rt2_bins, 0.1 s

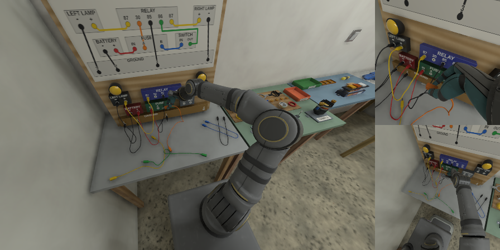R 544 102 241, 0 52 -85, 100 -1 0, 2, tips 13 27 104, 14 48 105, 5 37 56. Base. Head -15 48. Camera 16 138 669, 65 -17 -74, -26 -97 0

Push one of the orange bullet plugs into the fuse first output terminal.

0 132 132 129 125 129 113 255 128 128 128 128 128 128 128 128 128 128 128 128 128 128
